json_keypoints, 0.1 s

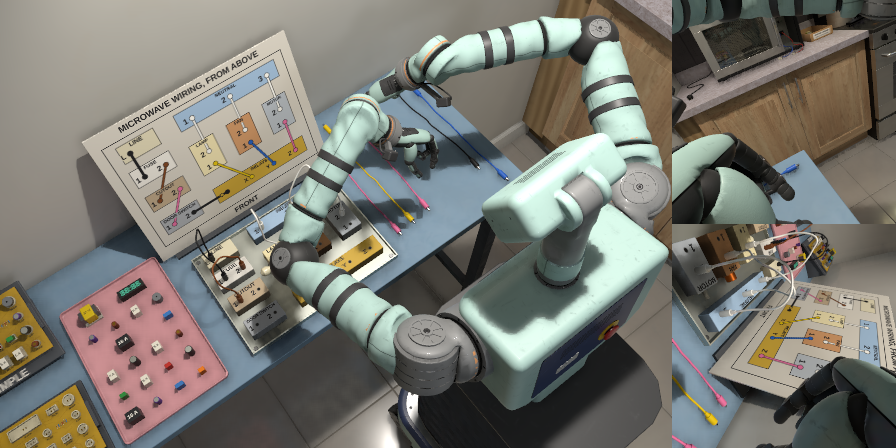R 588 -57 214, 52 -17 -84, 25 97 -4, 11, tips 13 23 104, 13 57 105, 5 37 63. L 389 -28 207, -43 0 -90, 0 100 0, 11, tips 13 -22 104, 13 -56 105, 5 -37 63. Base. Camera -116 476 1289, 42 -23 -88, -58 -81 -6
{"right": {"points": [526.3, -36.9, 314.6, 584.5, -72.4, 214.7, 592.3, -42.1, 213.3], "thumb": [12.6, 22.7, 104.3], "index": [12.7, 56.6, 104.8], "middle": [5.0, 36.5, 62.6]}, "left": {"points": [439.8, -27.2, 316.0, 388.7, -12.1, 207.3, 388.7, -43.5, 207.4], "thumb": [12.9, -22.4, 104.4], "index": [12.5, -56.0, 105.2], "middle": [5.5, -36.9, 62.5]}, "base": [0.0, 0.0, 0.000]}

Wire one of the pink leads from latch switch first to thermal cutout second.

{"right": {"points": [527.4, -43.1, 313.7, 585.4, -78.3, 213.5, 593.3, -47.9, 212.3], "thumb": [12.4, 22.5, 104.3], "index": [12.4, 56.6, 104.8], "middle": [4.9, 36.6, 62.7]}, "left": {"points": [440.6, -33.4, 315.4, 389.4, -18.0, 206.9, 389.4, -49.0, 206.9], "thumb": [12.6, -21.8, 104.5], "index": [12.4, -55.7, 105.2], "middle": [5.7, -36.3, 62.2]}}
